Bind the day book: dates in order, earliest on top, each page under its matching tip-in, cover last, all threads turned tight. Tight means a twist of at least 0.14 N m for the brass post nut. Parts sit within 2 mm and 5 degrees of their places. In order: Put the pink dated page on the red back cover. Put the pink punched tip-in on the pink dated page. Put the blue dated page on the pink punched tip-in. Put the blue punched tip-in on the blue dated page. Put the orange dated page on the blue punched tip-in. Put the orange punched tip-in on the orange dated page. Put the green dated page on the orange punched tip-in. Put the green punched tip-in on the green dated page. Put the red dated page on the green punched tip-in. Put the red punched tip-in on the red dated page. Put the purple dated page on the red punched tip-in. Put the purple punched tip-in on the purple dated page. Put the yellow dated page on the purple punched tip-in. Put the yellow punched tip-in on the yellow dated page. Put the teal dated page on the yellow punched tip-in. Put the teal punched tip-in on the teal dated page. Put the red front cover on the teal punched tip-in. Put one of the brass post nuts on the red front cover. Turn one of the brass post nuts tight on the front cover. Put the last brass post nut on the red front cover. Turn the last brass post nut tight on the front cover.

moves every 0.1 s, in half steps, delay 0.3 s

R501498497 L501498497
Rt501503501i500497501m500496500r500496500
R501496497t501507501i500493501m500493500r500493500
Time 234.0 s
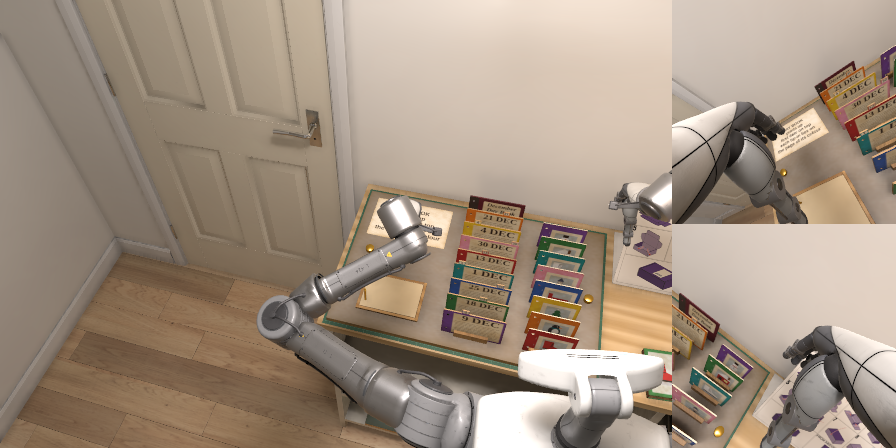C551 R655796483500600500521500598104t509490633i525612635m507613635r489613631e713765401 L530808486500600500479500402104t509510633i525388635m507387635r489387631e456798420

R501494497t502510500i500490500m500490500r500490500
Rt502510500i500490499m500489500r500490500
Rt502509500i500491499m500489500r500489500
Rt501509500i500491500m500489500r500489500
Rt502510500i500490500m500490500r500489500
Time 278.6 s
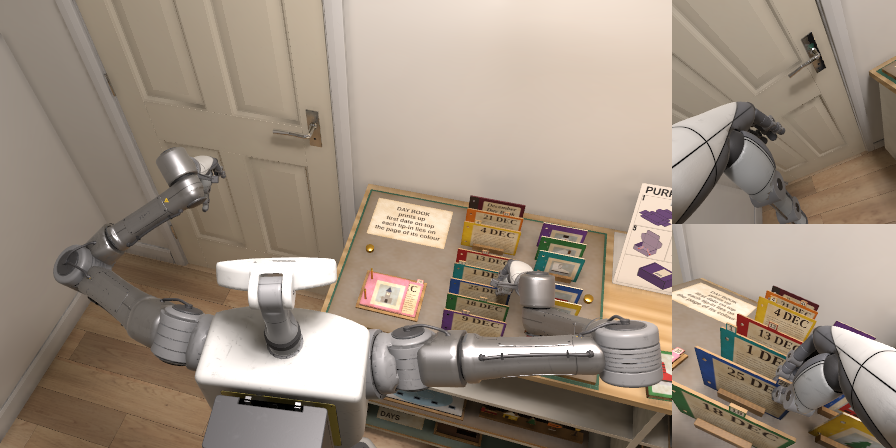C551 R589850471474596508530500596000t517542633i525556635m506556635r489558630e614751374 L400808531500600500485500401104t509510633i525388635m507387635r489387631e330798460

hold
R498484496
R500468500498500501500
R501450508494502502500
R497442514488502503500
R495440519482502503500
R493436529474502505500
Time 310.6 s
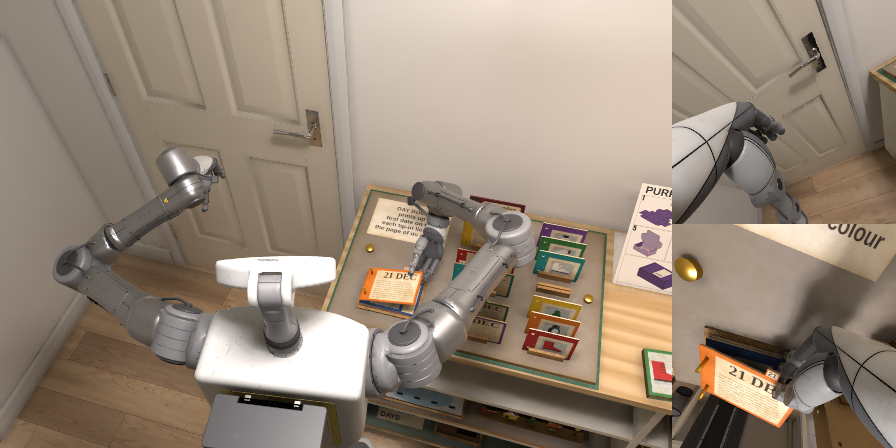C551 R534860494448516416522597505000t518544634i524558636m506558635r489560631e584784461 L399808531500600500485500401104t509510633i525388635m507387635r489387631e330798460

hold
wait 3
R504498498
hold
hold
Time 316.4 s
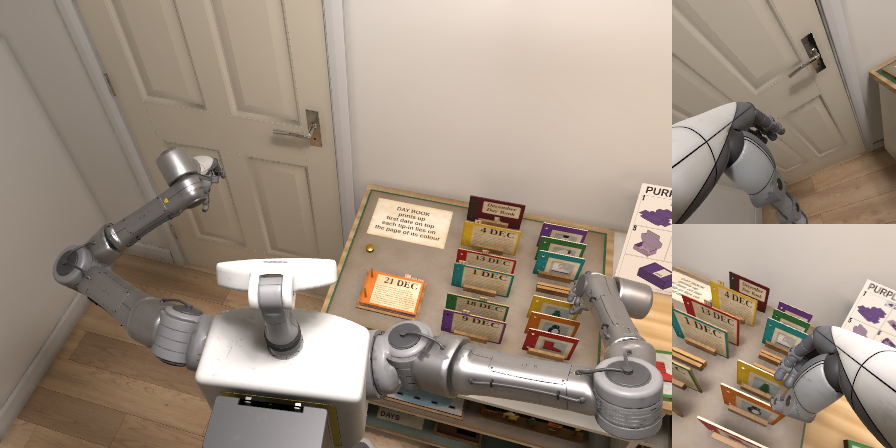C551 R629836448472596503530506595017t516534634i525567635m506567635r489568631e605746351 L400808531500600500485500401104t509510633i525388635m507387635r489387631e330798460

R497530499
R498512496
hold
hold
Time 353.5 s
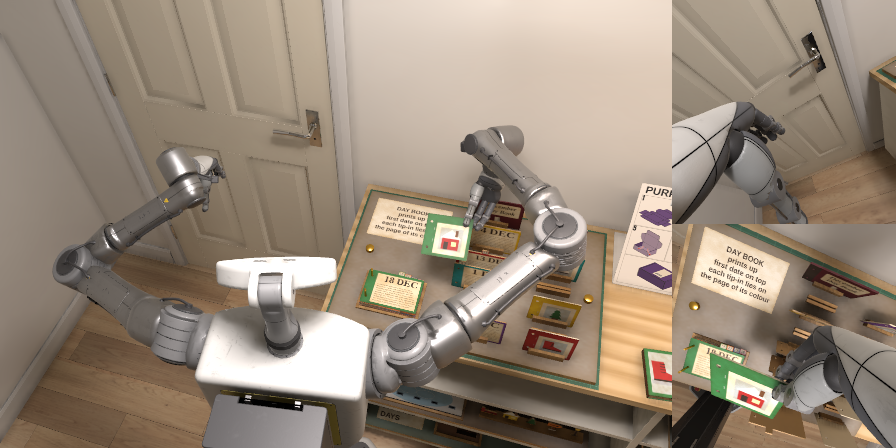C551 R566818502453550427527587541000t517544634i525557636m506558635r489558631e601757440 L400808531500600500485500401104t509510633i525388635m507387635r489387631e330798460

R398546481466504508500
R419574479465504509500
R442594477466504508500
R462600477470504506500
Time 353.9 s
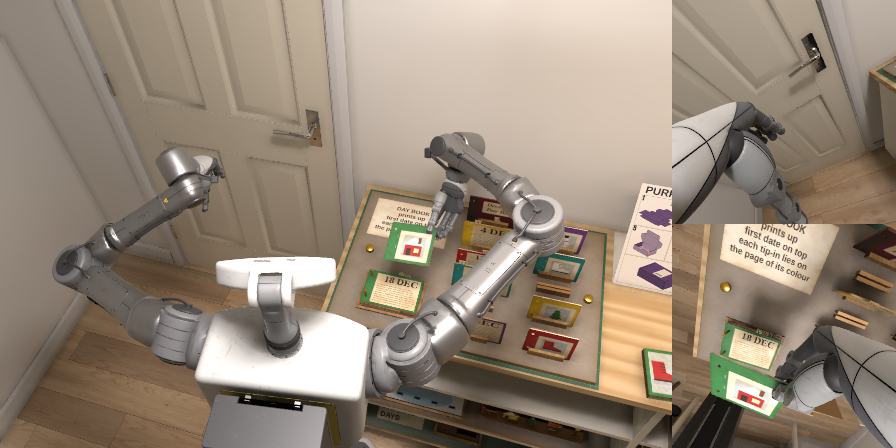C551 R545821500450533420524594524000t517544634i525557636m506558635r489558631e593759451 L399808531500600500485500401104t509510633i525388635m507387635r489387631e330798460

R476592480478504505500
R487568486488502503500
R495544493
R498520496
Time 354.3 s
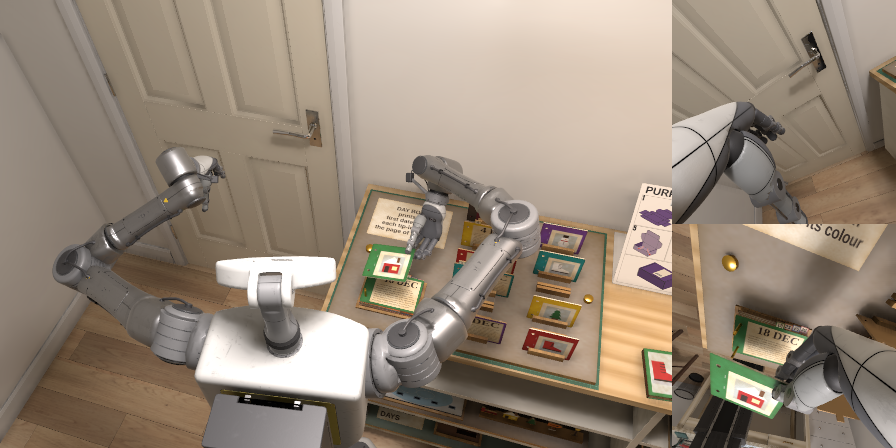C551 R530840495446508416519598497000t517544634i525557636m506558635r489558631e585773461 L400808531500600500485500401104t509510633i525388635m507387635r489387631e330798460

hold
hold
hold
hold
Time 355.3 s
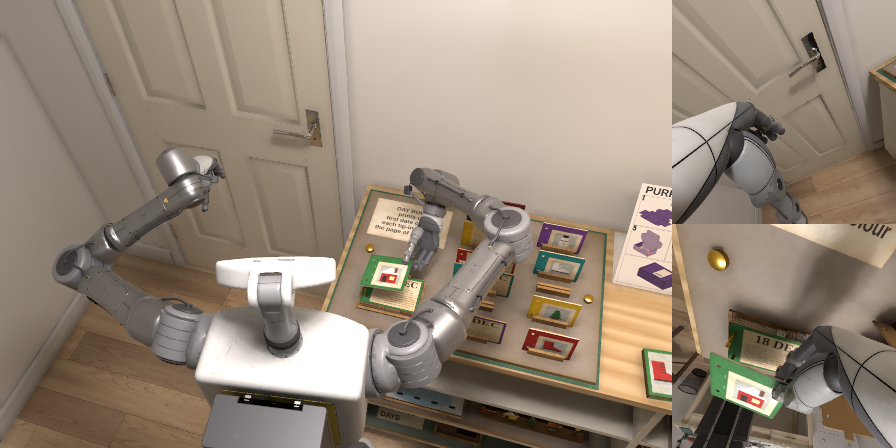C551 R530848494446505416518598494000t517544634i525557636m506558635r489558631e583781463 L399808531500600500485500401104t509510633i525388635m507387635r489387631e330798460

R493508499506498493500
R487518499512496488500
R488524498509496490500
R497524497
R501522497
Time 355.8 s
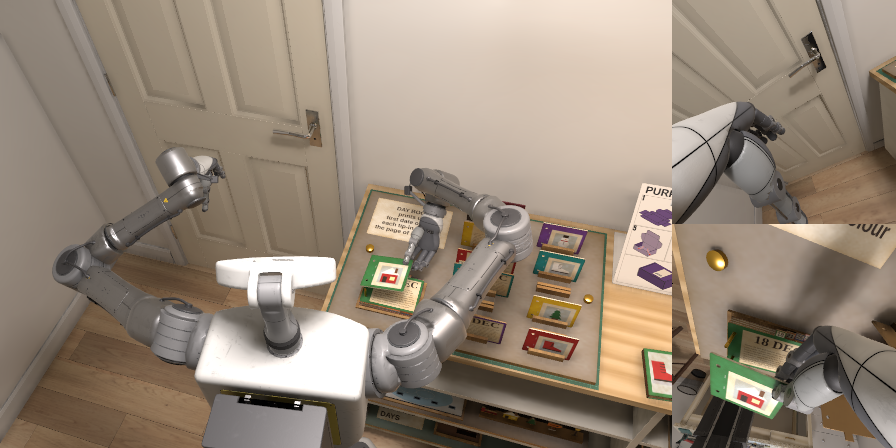C551 R530848494446506416519598495000t517544634i525557636m506558635r489558631e582780463 L399808531500600500485500401104t509510633i525388635m507387635r489387631e330798460

R501516497
R501512497
R501510497
R501510497
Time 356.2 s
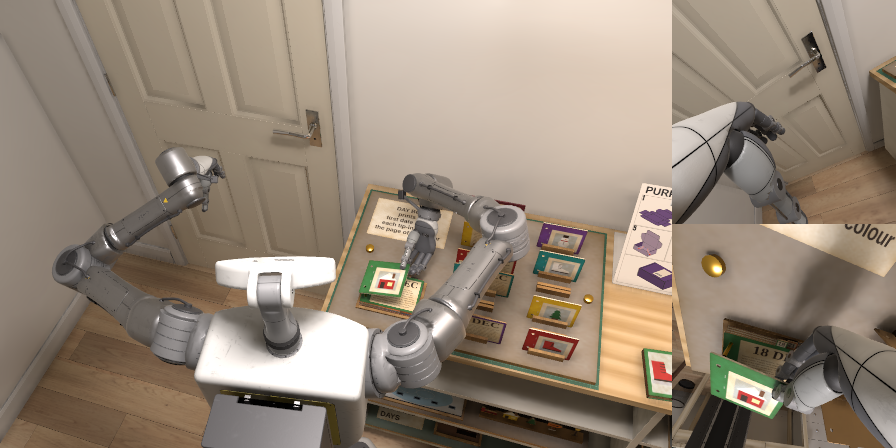C551 R528854494448513415525597500000t517544634i525557636m506558635r489558631e581782464 L399808531500600500485500401104t509510633i525388635m507387635r489387631e330798460

R501510497
R501506497
hold
hold
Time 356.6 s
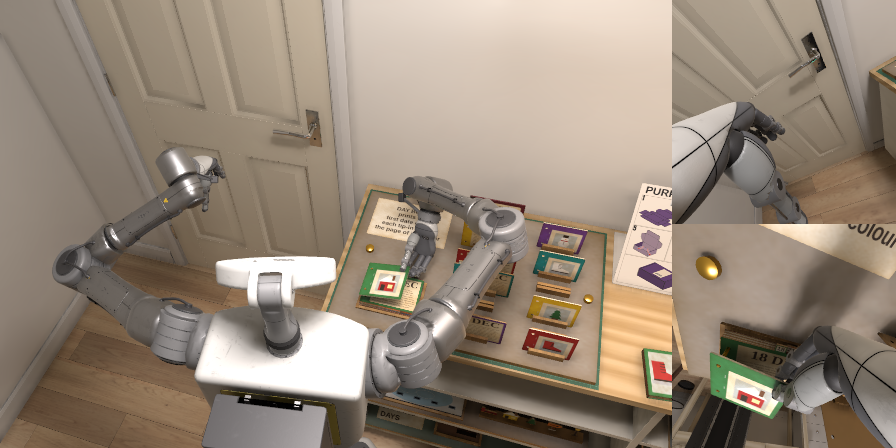C551 R528857494448513415525597500000t517544634i525557636m506558635r489558631e580783464 L399808531500600500485500401104t509510633i525388635m507387635r489387631e330798460

R501502497501500497500
R501508497500500496500
R499512498498500490500
R497512499496500486500
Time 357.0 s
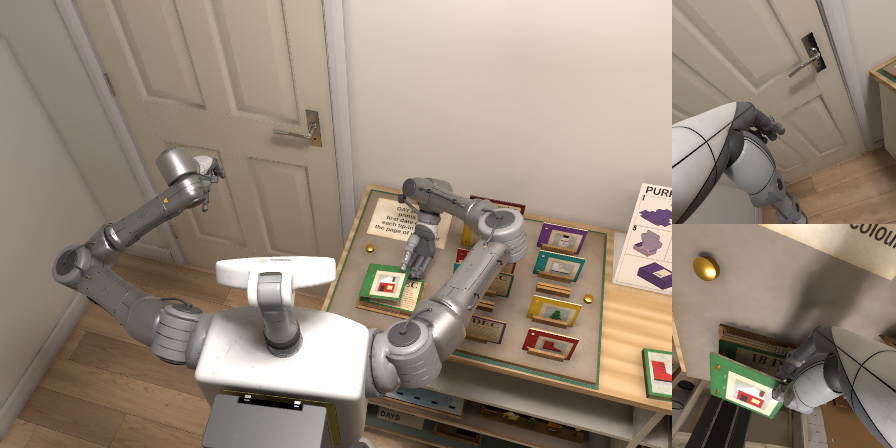C551 R528858494448513415525597500000t517544634i525557636m506558635r489558631e580784464 L399808531500600500485500401104t509510633i525388635m507387635r489387631e330798460

R497508499497500488500
R498506496497500493500
R501502497498500496500
hold
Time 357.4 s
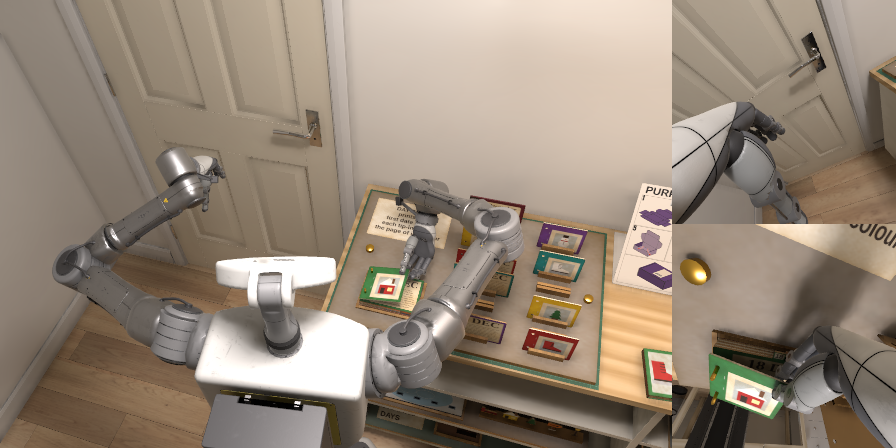C551 R528860494449515415531595498000t517544634i525557636m506558636r489558631e578784465 L399808531500600500485500401104t509510633i525388635m507387635r489387631e330798460

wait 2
Rt502510496i499493497m500496498
Rt500500501i500499500m500499500
Rt500499500i500501500m500501500r500501500
hold
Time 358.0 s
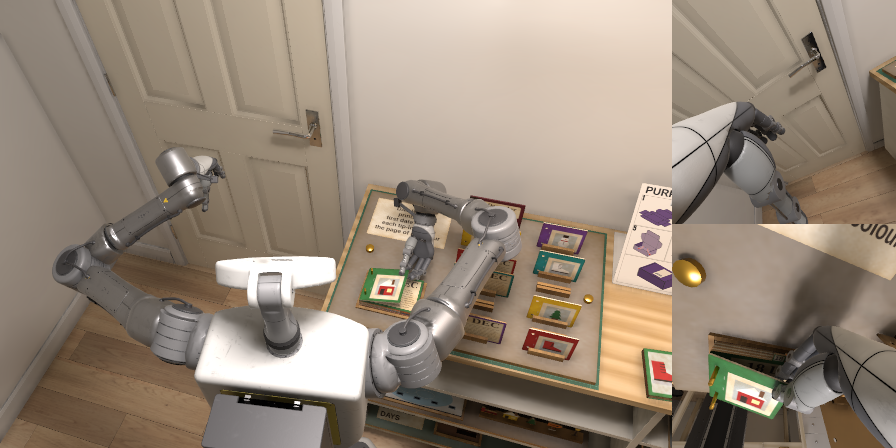C551 R528861494450516415534594497000t517544634i525557636m506558636r489558631e577785466 L399808531500600500485500401104t509510633i525388635m507387635r489387631e330798460

Rt500500499i500501500m500501500r500502500
Ri500501500m500501500r500502500
Rt499496499i500505499m500505499r500505500
Rt499492500i499509499m500508499r500508500
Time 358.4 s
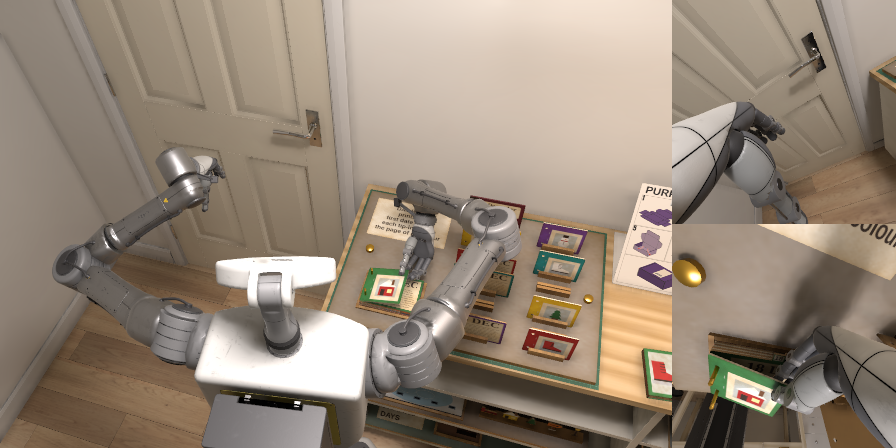C551 R528861494450516415534594497001t517542635i525558636m506559636r489558631e577785466 L399808531500600500485500401104t509510633i525388635m507387635r489387631e330798460

hold
Rt499496500m500507501r500504501
R501500497t500499500m500507502
Rm500508502
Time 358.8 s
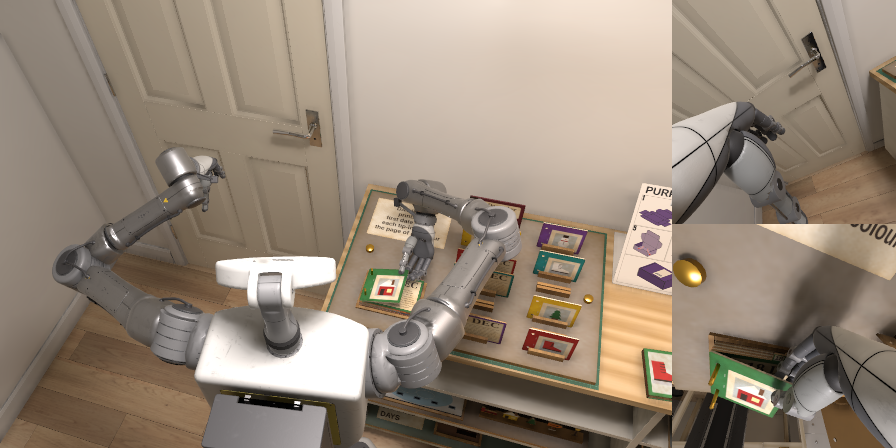C551 R528861494450516415534594497011t516536634i525565635m506562634r489565631e577785466 L399808531500600500485500401104t509510633i525388635m507387635r489387631e330798460

Ri501500501
Rm501509503
R500500496
Rm501509503
R501498497m501509503
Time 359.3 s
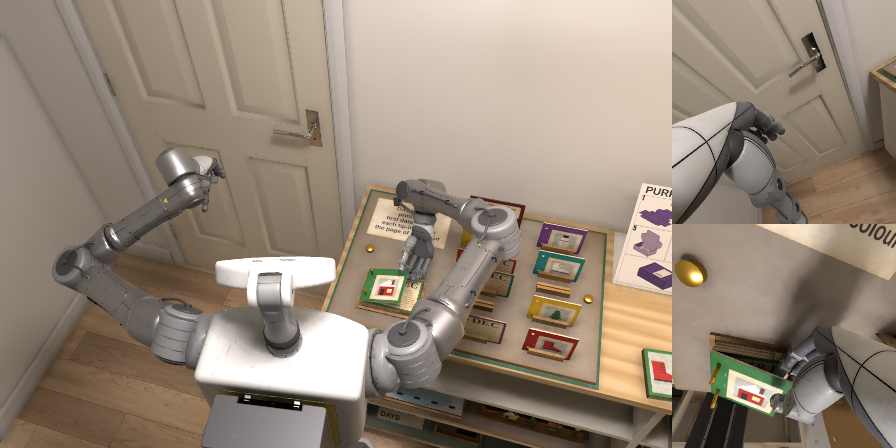C551 R527861495450516415534594497016t516534634i525567636m506564634r489568632e577784466 L399808531500600500485500401104t509510633i525388635m507387635r489387631e330798460

Rm501509502
R508498494
R522496490
R540484496
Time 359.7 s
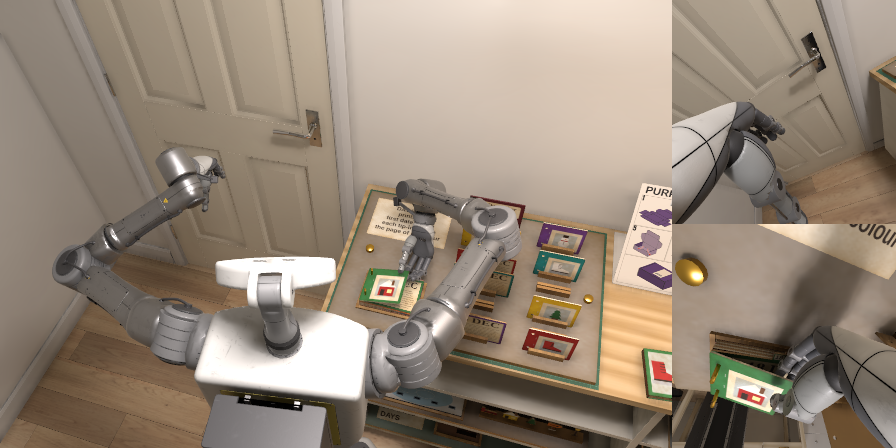C551 R527860494450516415534594497017t516534634i525567636m507567636r489568632e577784466 L399808531500600500485500401104t509510633i525388635m507387635r489387631e330798460

R556466508503500501500m500505501
R553440516511498500500m499498500
R534414513524496496500m499494499e532430478
R516400506533494496500e538414466
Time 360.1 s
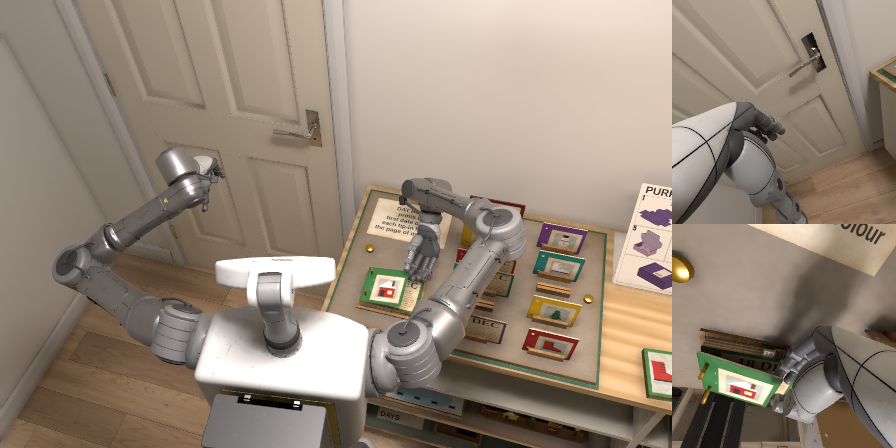C551 R533858494450516415534594497020t516534634i525567636m507574637r489568632e579783465 L399808531500600500485500401104t509510633i525388635m507387635r489387631e330798460

R510400502538492497500m500496499e538416457
R518414501537492495500
R528426503537494495500
R538444503538494497500
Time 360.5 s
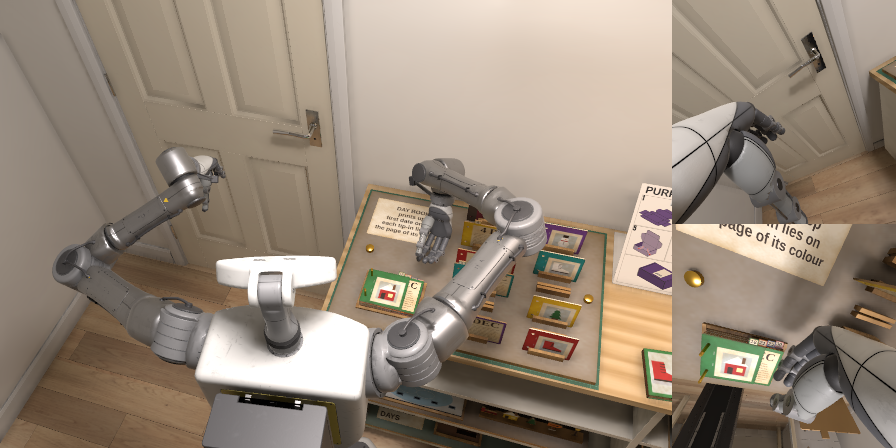C551 R539842497453532418536592516018t516534634i525567636m506569636r489568632e587770459 L399808531500600500485500401104t509510633i525388635m507387635r489387631e330798460

R548462501538494497500
R558476499538494497500
R565488498538494497500
R568494497538494497500
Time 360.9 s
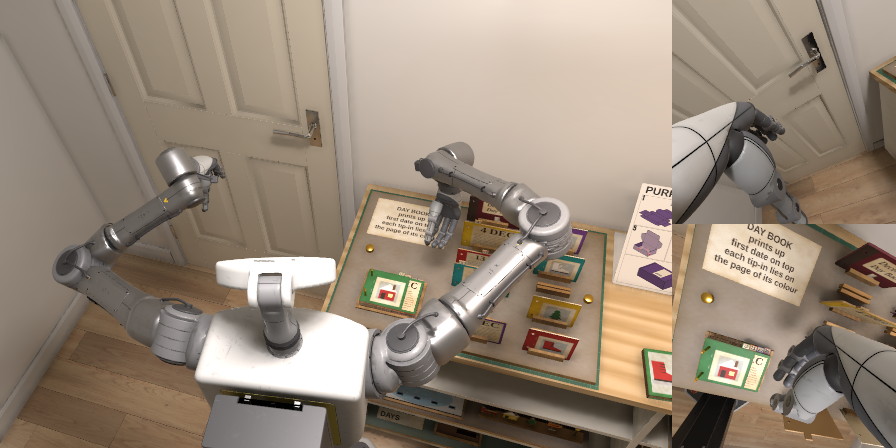C551 R544830499458553427537584539017t516534634i525567636m507567636r489568632e596757447 L399808531500600500485500401104t509510633i525388635m507387635r489387631e330798460

R570496496537494495500
R571496498537494495500
R569496498538494497500e529496426
R568496497538494497500e526494423
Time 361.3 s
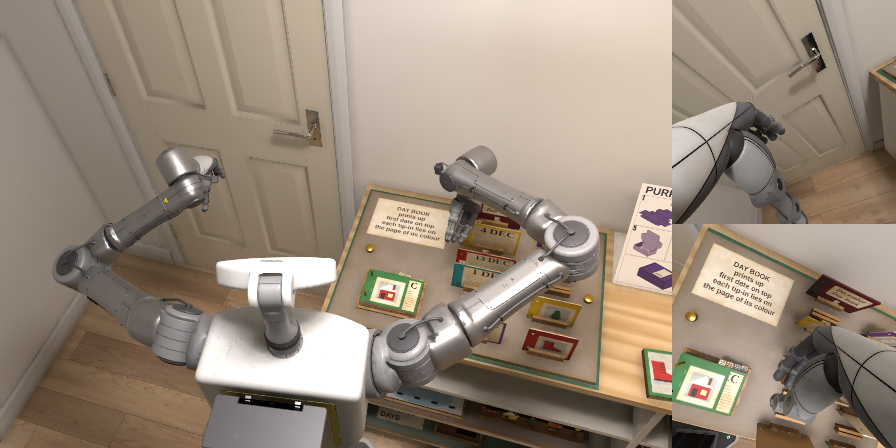C551 R559827500463574444537567564017t516534634i525567636m507567636r489568632e605754432 L400808531500600500485500401104t509510633i525388635m507387635r489387631e330798460

R568498497540494496500
R569500494540494496500
R567500495538494497500
R566508491538496497500
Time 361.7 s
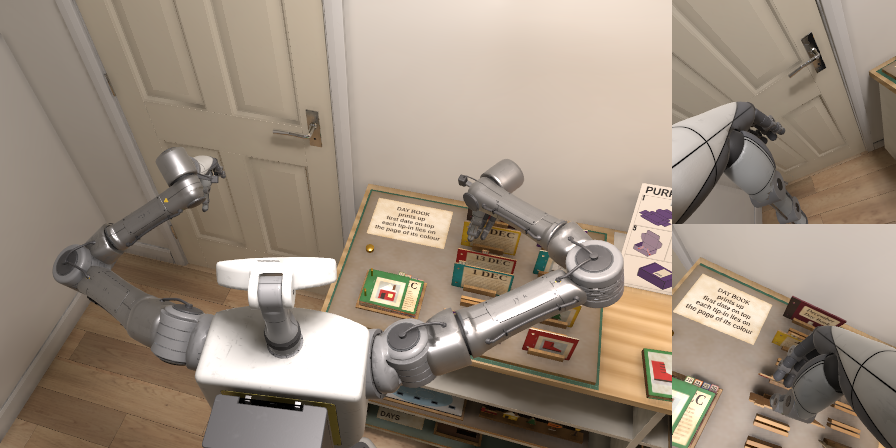C551 R574827501468588465535546582017t516534634i525567636m507567636r489568632e611753416 L400808531500600500485500401104t509510633i525388635m507387635r489387631e330798460

R562522482540496496500
R553540471537496495500
R543556464533496496500
R526568469525496498500
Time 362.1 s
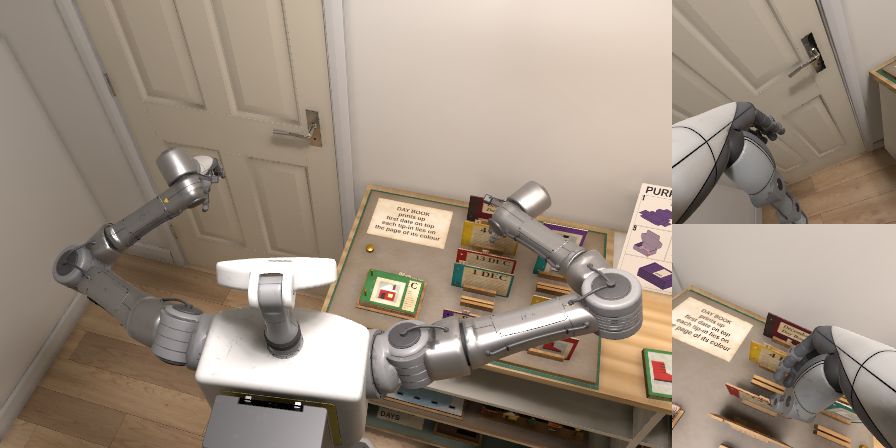C551 R588829501471595489532521592017t516534634i525567636m507567636r489568632e615753400 L400808531500600500485500401104t509510633i525388635m507387635r489387631e330798460

R509572481
R499564494
R499550498
R499530498
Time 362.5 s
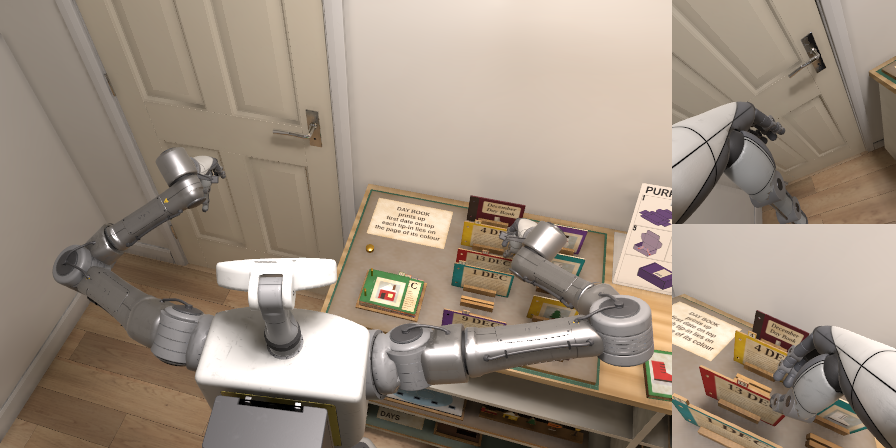C551 R596840495474596508529500596017t516534634i525567636m507567636r489568632e616755387 L400808531500600500485500401104t509510633i525388635m507387635r489387631e330798460

R498512496
hold
hold
hold
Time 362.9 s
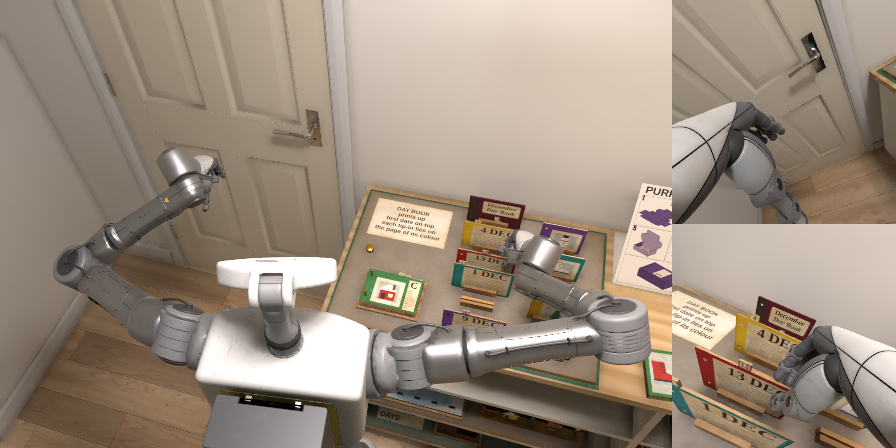C551 R597850495474596508530500595017t516534634i525567636m507567636r489568632e617760389 L400808531500600500485500401104t509510633i525388635m507387635r489387631e330798460

hold
hold
R497498499
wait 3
Rt500502501i500495500m500496500r500496500
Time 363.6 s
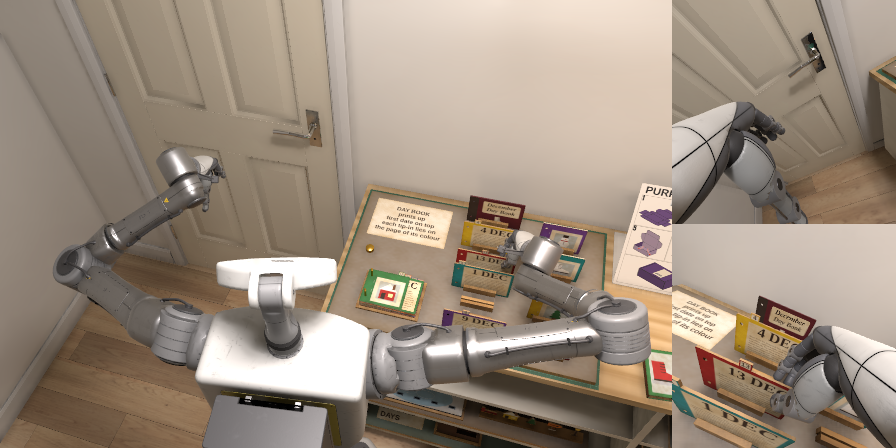C551 R596850495474596508530500595017t516534634i525567636m507567636r489568632e617760389 L400808531500600500485500401104t509510633i525388635m507387635r489387631e330798460

Rt500503501i500493500m500495500r500494500
Rt501504500i499493499m500495499
Rt501506500i499493500m500494500r500494500
Rt501506500i500494500m500495500r500494500
Rm500495500r500494500
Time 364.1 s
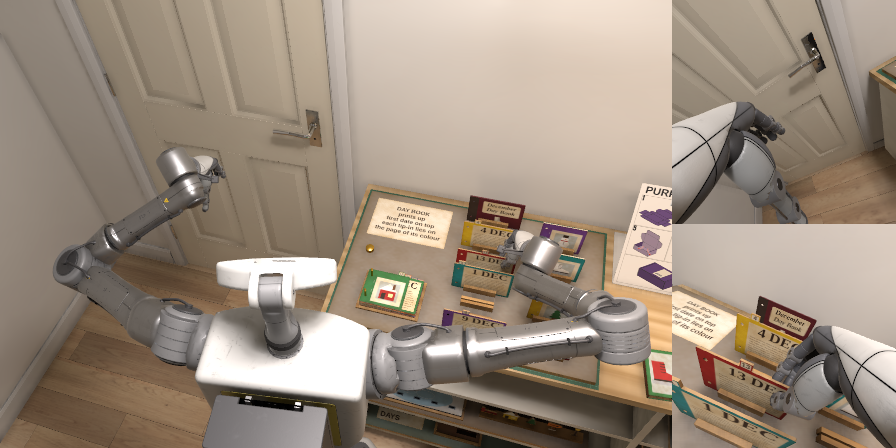C551 R596850495474596508530500595010t516536635i525562636m507563636r489563632e617760390 L400808531500600500485500401104t509510633i525388635m507387635r489387631e330798460

Rt500502500m500498500
Rt501509497i498493498m500498499r500496499
Rt502518493i497489496m500496498
Rt503524490i497486494m499495497r500496498
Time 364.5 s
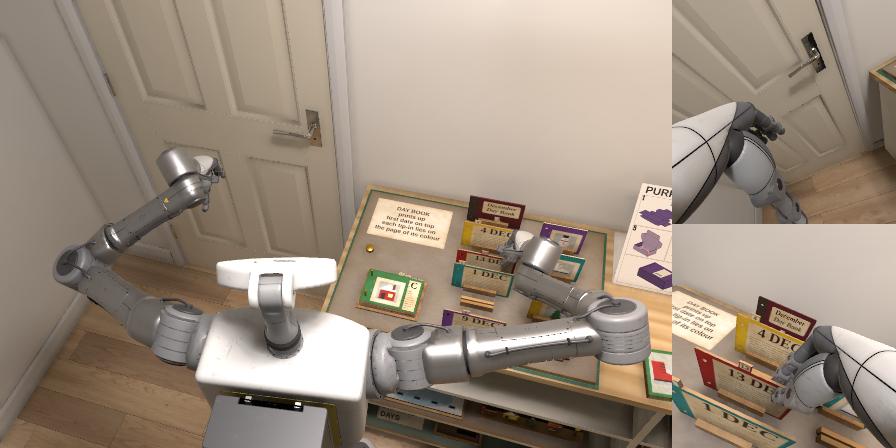C551 R596850495474596508530500595001t517540635i525557636m507557635r489557632e617760390 L400808531500600500485500401104t509510633i525388635m507387635r489387631e330798460

Rt502523490
Rt503524490i497485494m499494497r500496498
Rt502524490
Rt502524491
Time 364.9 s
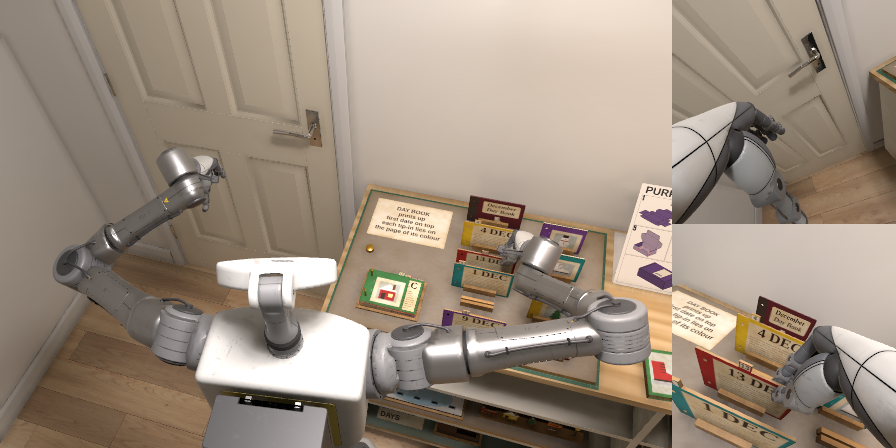C551 R596850495474596508530500595000t517542634i525555636m507557635r489556632e617760390 L400808531500600500485500401104t509510633i525388635m507387635r489387631e330798460

Rt503524490m500495498
Rt504521492i496492497r500505500
Rr501505500
hold
Rr500499498
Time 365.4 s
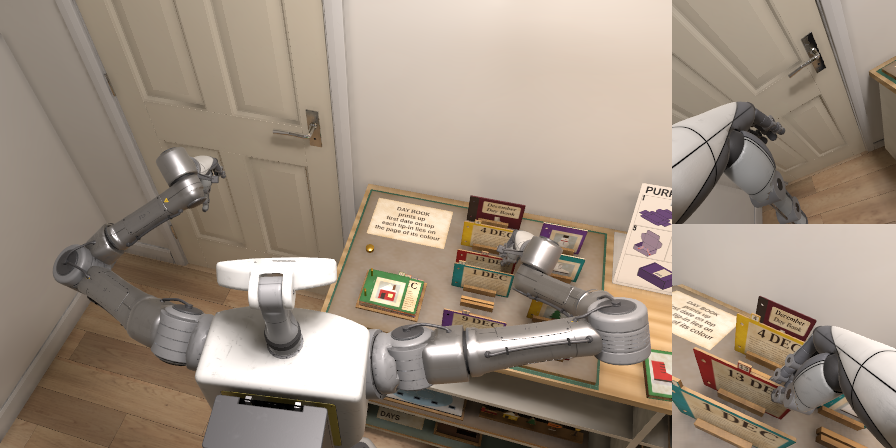C551 R596850495474596508530500595000t517541635i528554636m506555634r488555631e617760390 L400808531500600500485500401104t509510633i525388635m507387635r489387631e330798460

Rr500497498
hold
hold
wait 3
R497484499
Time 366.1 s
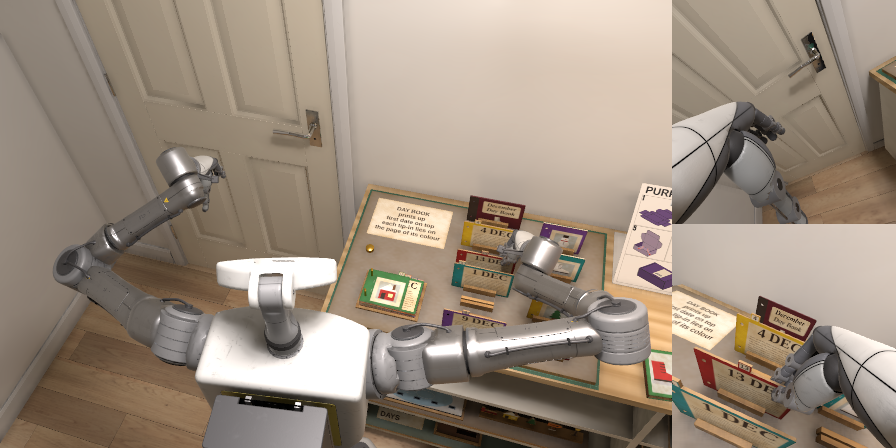C551 R596850495474596508530500595000t517542634i527555636m506556635r489558630e617760390 L400808531500600500485500401104t509510633i525388635m507387635r489387631e330798460

R498466501
R498440512492500501500
R498424520482502503500
R492420532472502506500
R491424539464502507500e490480572
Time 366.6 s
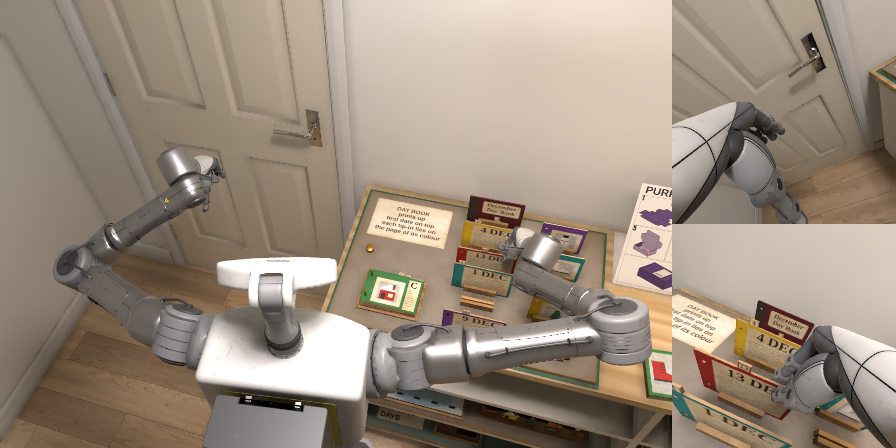C551 R596846496474596508530501595000t517542634i527555636m506556635r489558630e617759389 L400808531500600500485500401104t509510633i525388635m507387635r489387631e330798460

R489424546459502507500
R487422545459502507500
R484428539462502508500
R478436534462504508500
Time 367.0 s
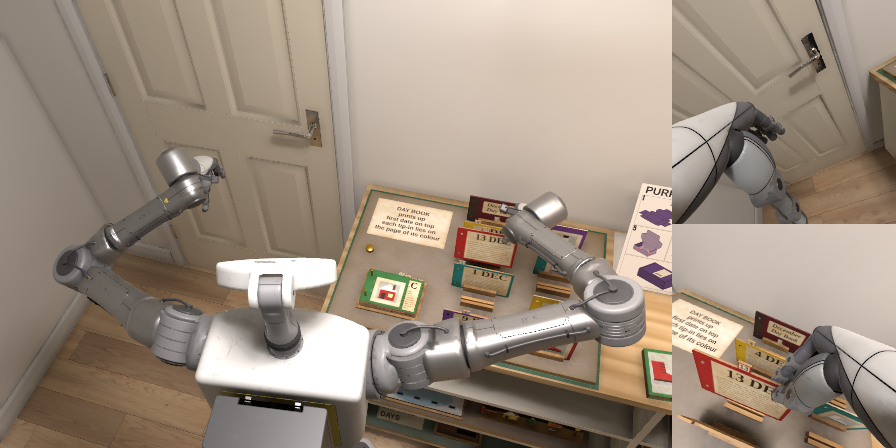C551 R596832501470595492531518593000t517542634i527555636m506556635r489558630e615754396 L400808531500600500485500401104t509510633i525388635m507387635r489387631e330798460

R460458519461504506500
R443480503461502506500
R428500490462502508500
R420512482460504509500e470500567
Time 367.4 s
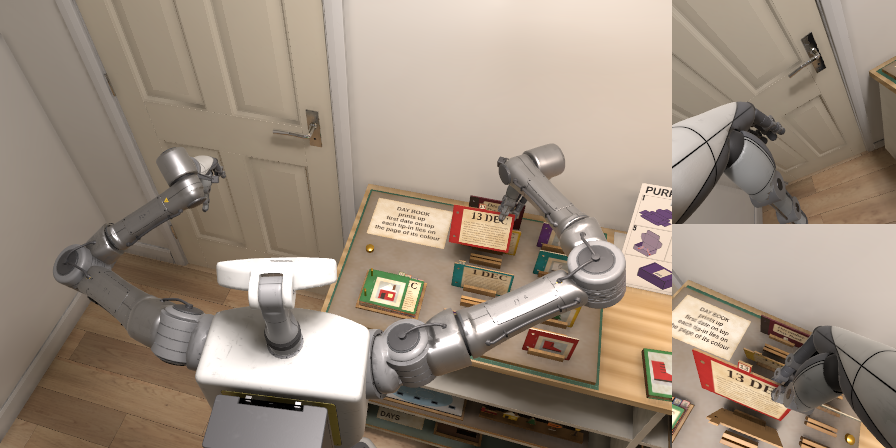C551 R591817509463586465531548582000t517542634i527555636m506556635r489558630e611751415 L400808531500600500485500401104t509510633i525388635m507387635r489387631e330798460

R416516478459504507500e468500566
R416518478461504506500
R415520476462504508500
R416518478462504508500
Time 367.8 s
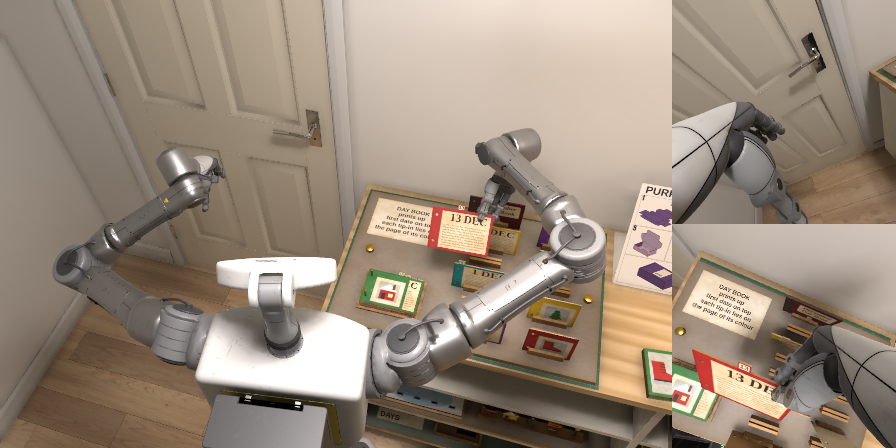C551 R576817506457570443530570565000t517542634i527555636m506556635r489558630e606751428 L400808531500600500485500401104t509510633i525388635m507387635r489387631e330798460

R415518476462504508500
R417522475463504510500
R422532475463504510500e461530561
R430544478462504508500e457538562
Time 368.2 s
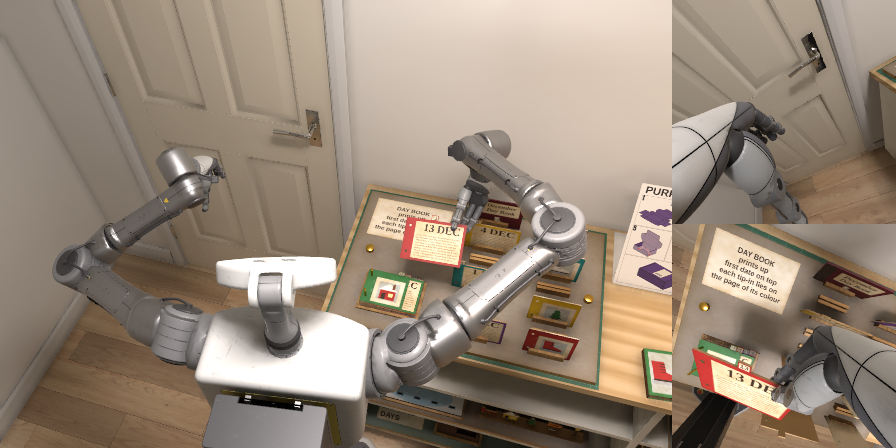C551 R558820501453550428528586542000t517542634i527555636m506556635r489558630e600752440 L400808531500600500485500401104t509510633i525388635m507387635r489387631e330798460

R442560482462504508500e455552563
R453578481463502510500
R465586485468502507500
R475584487476504506500
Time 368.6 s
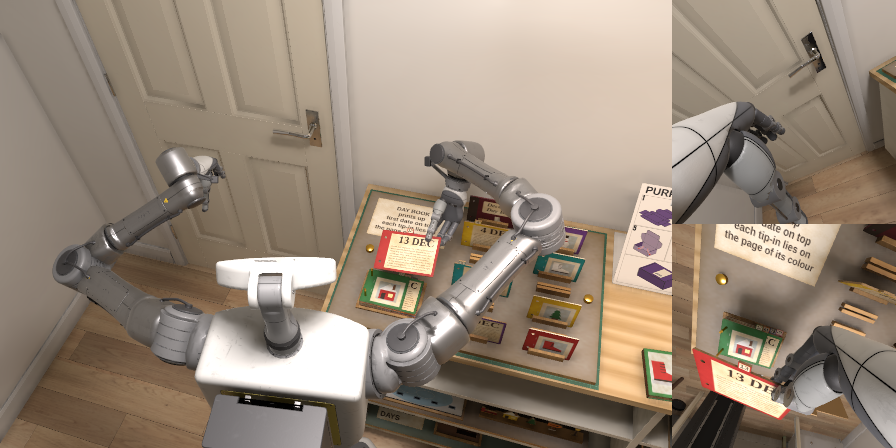C551 R542827496448526419523596516000t517542634i527555636m506556635r489558630e593758451 L400808531500600500485500401104t509510633i525388635m507387635r489387631e330798460

R488564492486502504500
R498542494
R501520497
hold
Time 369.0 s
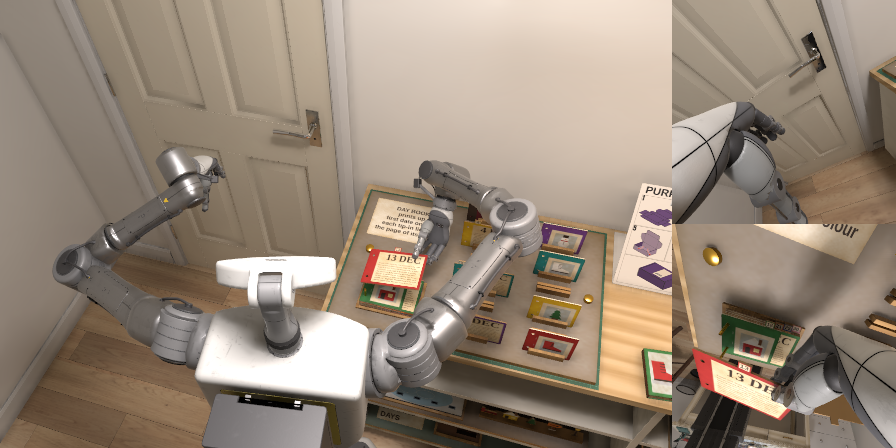C551 R535843493446506416518598495000t517542634i527555636m506556635r489558630e585772461 L400808531500600500485500401104t509510633i525388635m507387635r489387631e330798460

hold
hold
hold
hold
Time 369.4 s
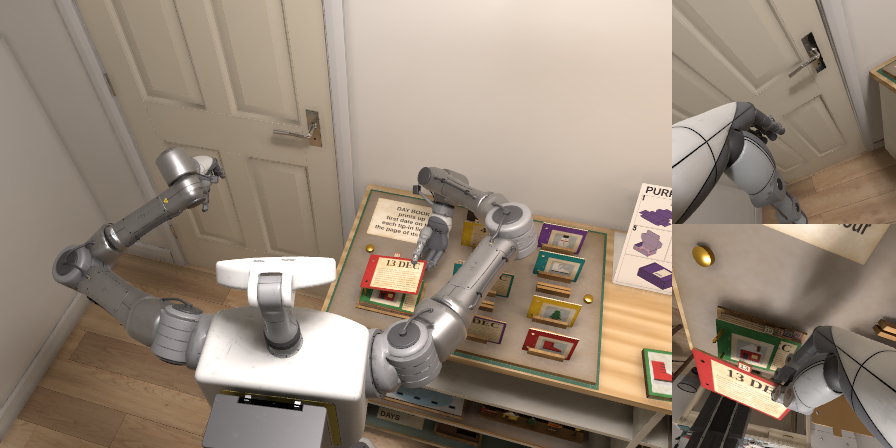C551 R535847493446505416518598494000t517542634i527555636m506556635r489558630e584777462 L399808531500600500485500401104t509510633i525388635m507387635r489387631e330798460

R502498495
hold
hold
hold
R496512500498500496500
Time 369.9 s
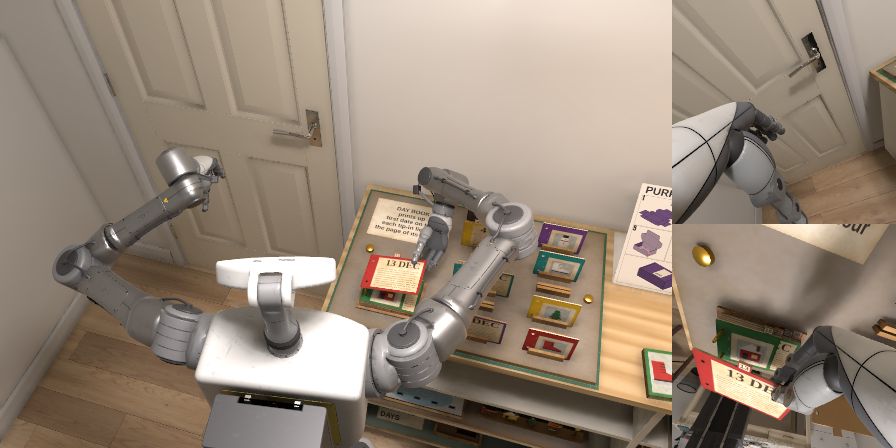C551 R536847493446505416518598494000t517542634i527555636m506556635r489558630e584777462 L399808531500600500485500401104t509510633i525388635m507387635r489387631e330798460

R489524500498500494500
R491528500
R497524497
R501520497
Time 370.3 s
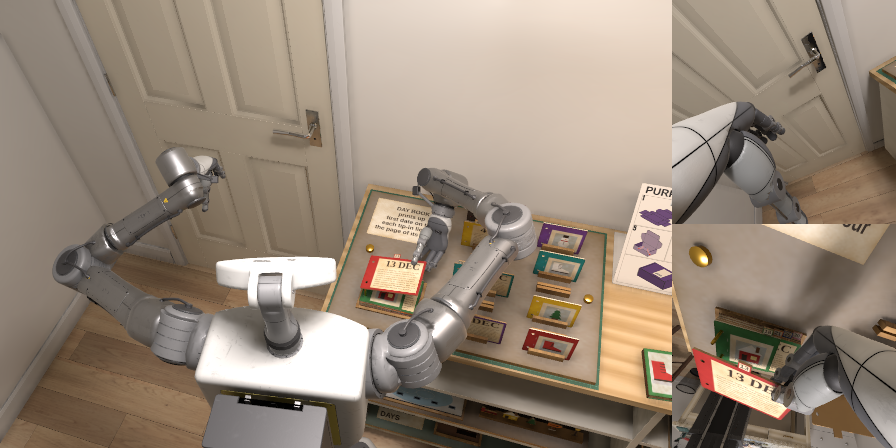C551 R535849493446505416520598494000t517542634i527555636m506556635r489558630e583777462 L400808531500600500485500401104t509510633i525388635m507387635r489387631e330798460

R501516497
R501512497
R499510498
R499510498
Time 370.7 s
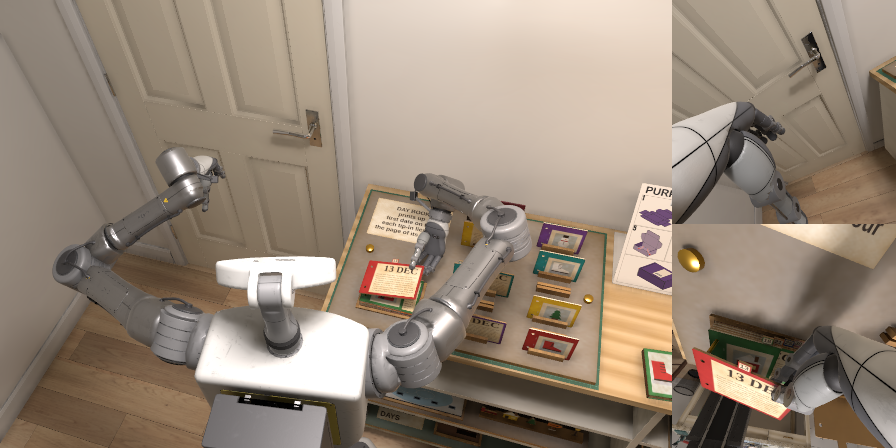C551 R534854493446505416520598493000t517542634i527555636m506556635r489558630e581781464 L400808531500600500485500401104t509510633i525388635m507387635r489387631e330798460

R499510498e487506510
hold
R501500497
hold
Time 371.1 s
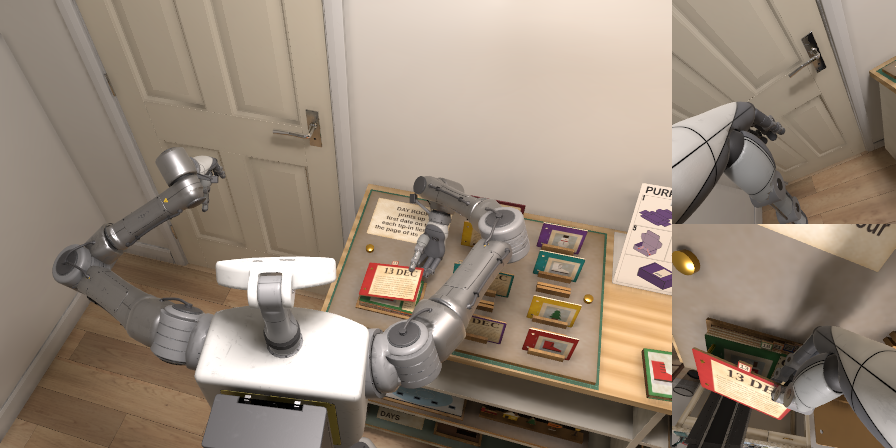C551 R534856493446505416520598493000t517542634i527555636m506556635r489558630e581783464 L399808531500600500485500401104t509510633i525388635m507387635r489387631e330798460

hold
R501506497498500496500
R499512498499500492500
R499514498498500490500
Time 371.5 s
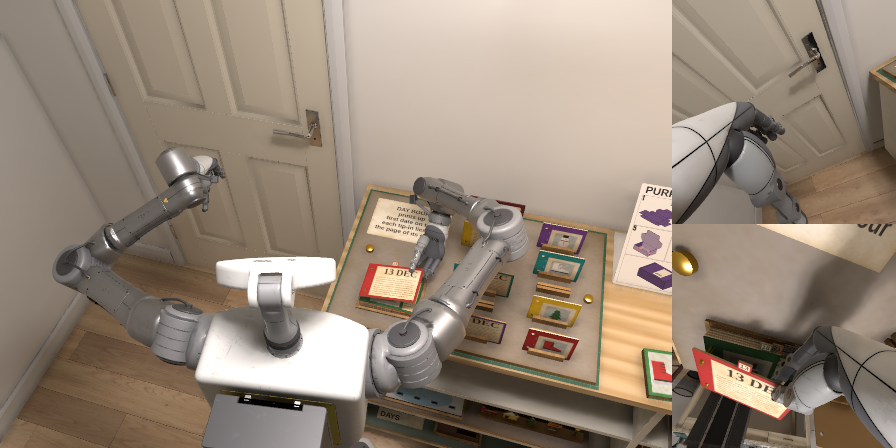C551 R534857493446505416520598493000t517542634i527555636m506556635r489558630e580783464 L399808531500600500485500401104t509510633i525388635m507387635r489387631e330798460

R499512498498498490500r499498500
Ri497492497r499496499
R499502498499500498500r499495499
Rr500494498
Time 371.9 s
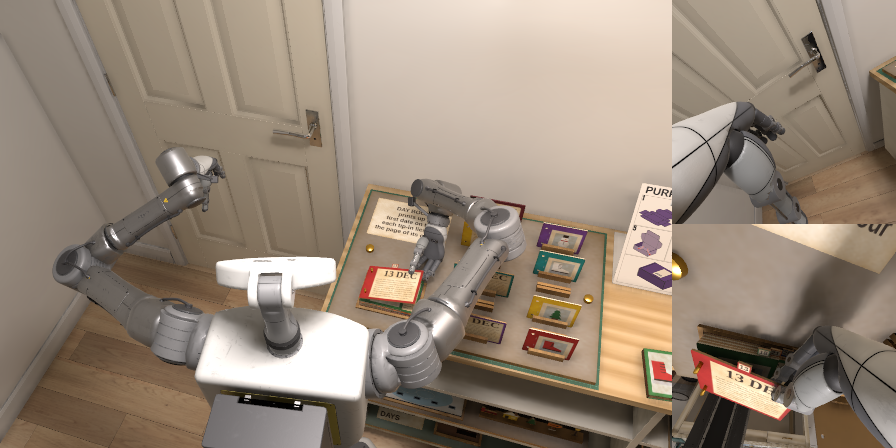C551 R534860494446507416526596492000t517542634i527555636m506556635r489558630e579783465 L399808531500600500485500401104t509510633i525388635m507387635r489387631e330798460

Rr500493497
Rt503516495i498494498m500496498r501495498
Rt501505498i500498499m500499499r500499499
Rt500499500i500501500m500501500r500501500
hold
